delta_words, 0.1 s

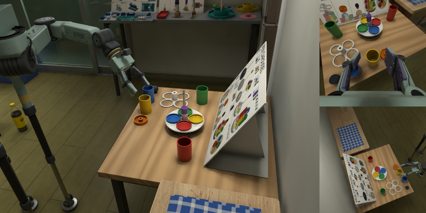R -122 548 968, 55 67 -49, -66 -1 -75, 65. Camera 662, -4 56 83, 100 7 0

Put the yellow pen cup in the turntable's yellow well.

R right 5 down 11 near 5 tipaway 0
